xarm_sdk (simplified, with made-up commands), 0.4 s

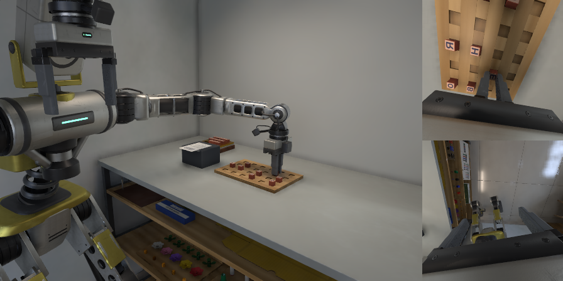R 313 -135 336, 0 0 -100, 0 -100 0, 110. L 498 502 31, 0 0 -100, 32 95 0, 15. Base. Camera 724 -478 396, -43 87 -25, 89 45 0
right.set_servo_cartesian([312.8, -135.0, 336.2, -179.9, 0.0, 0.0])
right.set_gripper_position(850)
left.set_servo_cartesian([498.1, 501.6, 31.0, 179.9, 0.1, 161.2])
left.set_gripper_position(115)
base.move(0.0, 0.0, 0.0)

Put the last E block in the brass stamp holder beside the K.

right.set_servo_cartesian([312.8, -135.3, 336.3, -179.9, 0.0, 0.0])
left.set_servo_cartesian([496.4, 502.4, 51.9, 179.9, 0.1, 160.7])
left.set_gripper_position(0)
